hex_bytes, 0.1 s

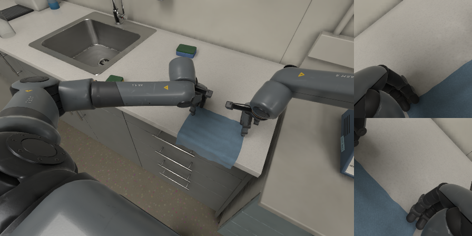R 240 533 379, -2 99 -16, 34 16 93, 38, tips 17 19 123, 26 74 125, 6 74 124, -13 40 67. L 76 534 471, -3 99 -16, -50 -15 -85, 39, tips 16 -20 124, 26 -76 125, 6 -74 124, -13 -40 67. Camera 555, 0 78 62, 100 0 0

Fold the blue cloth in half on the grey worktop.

7EA8727F38008008008F18008008008008008008008008008008008008007887F38008008008E9800800800800800800800800800800800800
